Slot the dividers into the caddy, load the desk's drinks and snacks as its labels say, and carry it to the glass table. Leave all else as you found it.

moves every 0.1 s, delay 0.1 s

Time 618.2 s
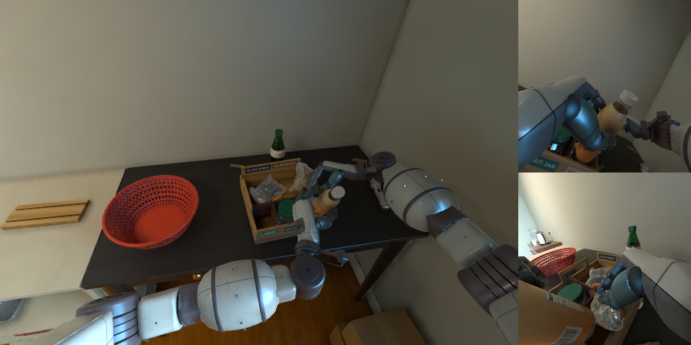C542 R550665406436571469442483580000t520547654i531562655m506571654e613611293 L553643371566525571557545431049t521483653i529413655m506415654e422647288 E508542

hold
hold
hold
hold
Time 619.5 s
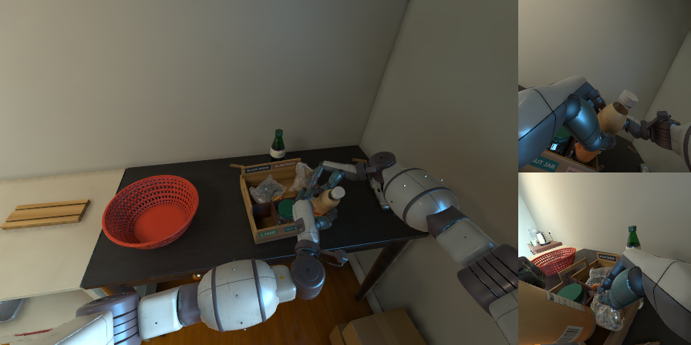C542 R550665406436571469442483580000t520546654i531562655m506571654e613611293 L553644372566524571557545432049t521483653i529413655m506415654e423647288 E508542

L500505504500500499500
L499504505498500499500
L499505506496500499500
L498504509493500498500
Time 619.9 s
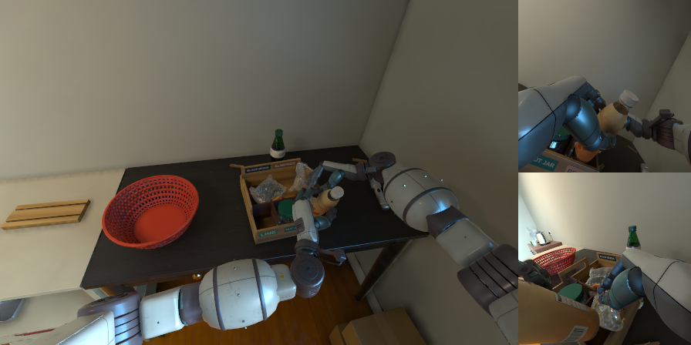C542 R550665406436571469442483580000t520546654i531562655m506571654e613611294 L553645374566525571558543431049t521483653i529413655m506414654e423647289 E508542

L496503514489500497500
L495503517486500497500e498496508
L496503518485500497500e498494510
L496504518485500497500
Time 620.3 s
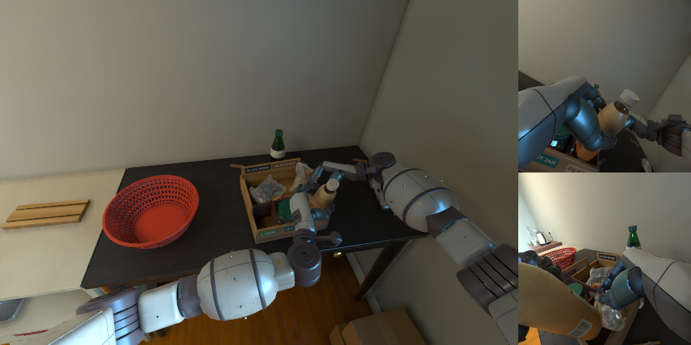C542 R550665406436571469442483580000t520546654i531562655m506571654e613611294 L551645381568534565560526424049t523483653i530413655m506414655e423645291 E508542

L496505518485500497500t499476496
Rt503511497m500499500 L496507517487500498500
Rt503513496i499492497m500498499 L497509514489500498500
Rt503515495i499491496 L498511512490500499500
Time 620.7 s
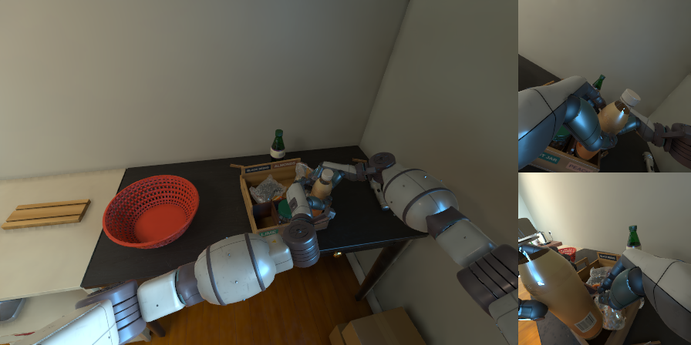C542 R550665406436571469442483580000t520546654i531562655m506571654e613611294 L550645386569541559560512421049t524483653i530413655m506414655e423644294 E508542

Rt503516495i499489496m500497499 L499512509492500499500t496476496
Rt503518494i498488495 L499511507495500500500e500497505
Rt503519494i498487495m500497499
Rt503520493
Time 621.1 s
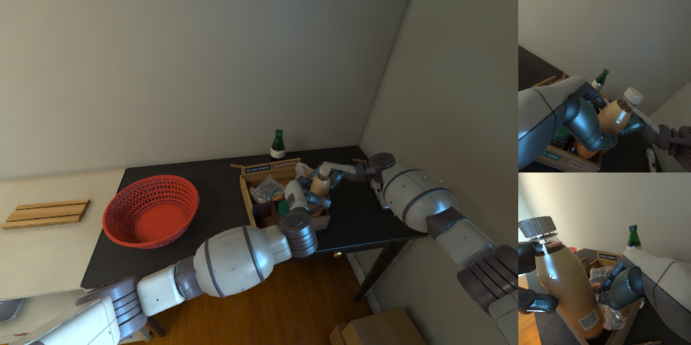C542 R549665406436571469442483580000t519546654i530561654m506569654e613611294 L549647388570544556560506420049t525483653i530412655m506414655e423643295 E508542

Lt494476496m501505499
Rm501497499
hold
Lt493476496
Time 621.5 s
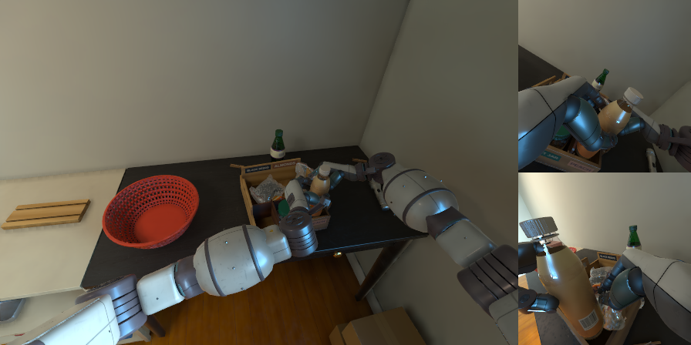C542 R549665406436571469442483580000t520546654i530561655m506569653e613611294 L549647388570544556560506420049t524483653i530412655m506414655e423642296 E508542

hold
hold
hold
hold
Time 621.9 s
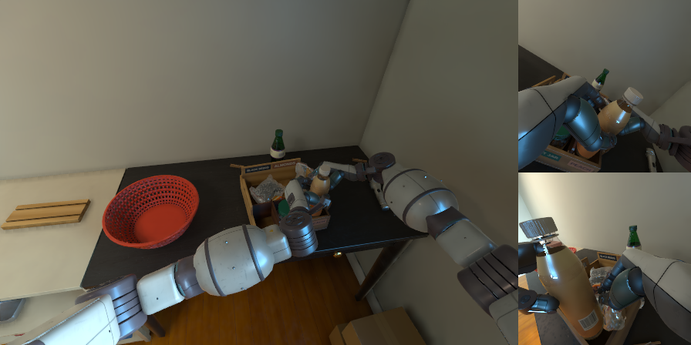C542 R549665406436571469442483580000t520546654i530562655m506568653e613611294 L549647388570544556560506420049t523483653i530412655m506414655e423642296 E508542

hold
hold
hold
hold
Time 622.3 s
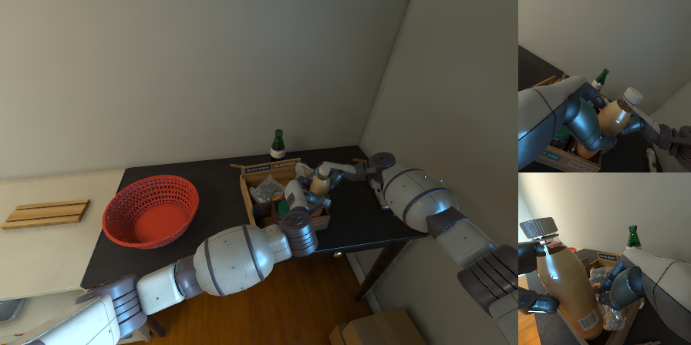C542 R549665406436571469442483580000t520546654i530561655m506568653e613611294 L549647388570544556560506420049t523483653i530412655m506414655e423642295 E508542

hold
hold
hold
Lt494477496i500517495
hold
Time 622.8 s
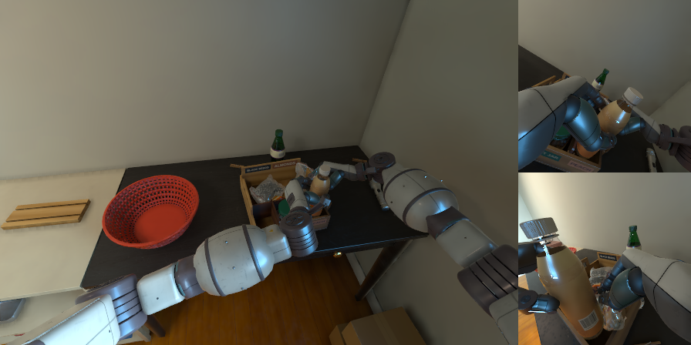C542 R549665406436571469442483580000t520546654i530561655m506568653e613611294 L549647388570544556560506420049t522483653i530412655m506414655e423642296 E508542

hold
hold
hold
hold
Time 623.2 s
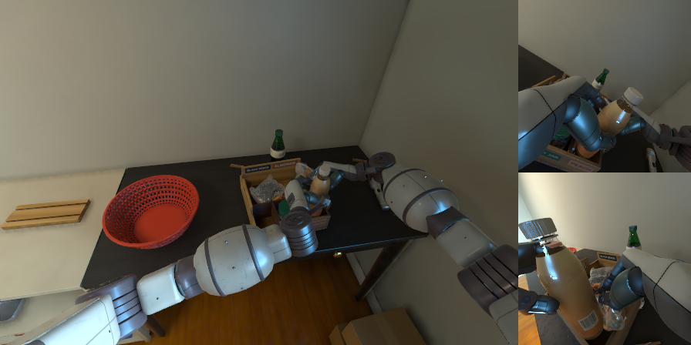C542 R549665406436571469442483580000t520546654i530562655m506568653e613611294 L549647388570544556560505420049t521483653i531413655m507414655e423642295 E508542

hold
hold
hold
hold
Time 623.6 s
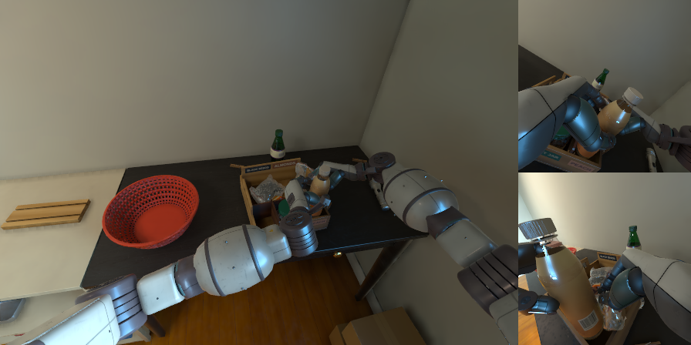C542 R549665406436571469442483580000t520546654i530562655m506568654e613611294 L549647388570544556560505420049t521483653i531413655m507414655e423642296 E508542

hold
hold
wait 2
L501506500499495501500
L502506499499490501500
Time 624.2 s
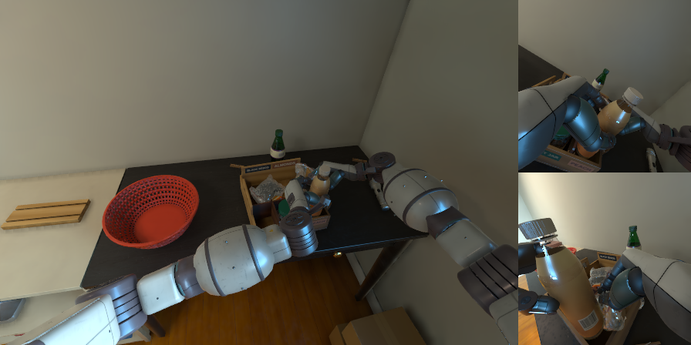C542 R549665406436571469442483580000t519546654i530562655m506568654e613611294 L549647388570544556561505421049t521483653i531413655m507414655e424643295 E508542

L504506498500487501500
L504506498500486501500
L504507498500485501500e533509493
L503507498500484501500t499477496i499516496m500507498e535507495
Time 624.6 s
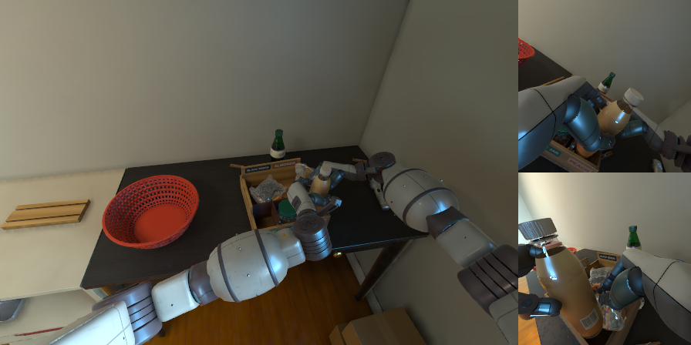C542 R549665406436571469442483580000t519546654i530562655m506568654e613611294 L550647387559545567573505432049t518482653i531413654m507413655e435647292 E508542

L503504499500484501500e536505495
L504504500500484501500t502476497e537504495
L504504500500485501500e535502496
L503505500500487501500e531502497
